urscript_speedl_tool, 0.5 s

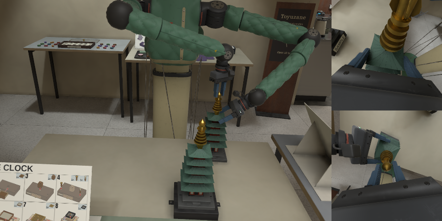R 281 524 1275, 0 100 0, -84 0 -54, 33. L 301 653 1274, -81 58 4, 5 1 100, 92. Base. Camera 889, 1 44 90, 100 -3 0

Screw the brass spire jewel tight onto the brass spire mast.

speedl(in_tool([0.001, 0.000, 0.000, 0.00, 0.00, -1.94]), a=5) # right
rq_move(179) # right
speedl(in_tool([0.000, 0.000, 0.000, 0.00, 0.00, 0.00]), a=5) # left
rq_move(52) # left
set_base([0.000, 0.000, 0.000])
